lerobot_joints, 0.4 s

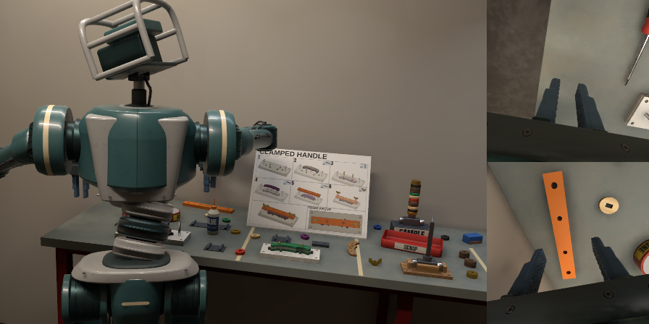R joints 85 37 -92 69 -92 84 -31, 572 -255 895, 0 0 -100, -90 44 0, 62. L joints 58 44 -58 106 71 -104 33, 445 206 902, 0 -1 -100, -35 -94 1, 22. Torso joints 384. Base. Camera -1241 -37 1388, 96 -18 -21, -18 -98 5
{"right_j1.pos": 85.1, "right_j2.pos": 36.9, "right_j3.pos": -92.2, "right_j4.pos": 69.3, "right_j5.pos": -92.1, "right_j6.pos": 83.7, "right_j7.pos": -31.3, "right_grip.pos": 57, "left_j1.pos": 58.1, "left_j2.pos": 44.0, "left_j3.pos": -57.8, "left_j4.pos": 106.3, "left_j5.pos": 70.6, "left_j6.pos": -103.7, "left_j7.pos": 33.2, "left_grip.pos": 20, "t1.pos": 383.7, "forward.pos": 0.0, "left.pos": 0.0, "turn_left.pos": 0.0}

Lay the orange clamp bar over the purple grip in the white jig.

{"right_j1.pos": 85.2, "right_j2.pos": 35.9, "right_j3.pos": -92.6, "right_j4.pos": 65.9, "right_j5.pos": -91.9, "right_j6.pos": 82.9, "right_j7.pos": -27.0, "right_grip.pos": 57, "left_j1.pos": 57.9, "left_j2.pos": 44.0, "left_j3.pos": -58.0, "left_j4.pos": 106.2, "left_j5.pos": 70.4, "left_j6.pos": -103.3, "left_j7.pos": 33.1, "left_grip.pos": 20, "t1.pos": 386.5, "forward.pos": -0.1, "left.pos": -0.1, "turn_left.pos": 0.0}
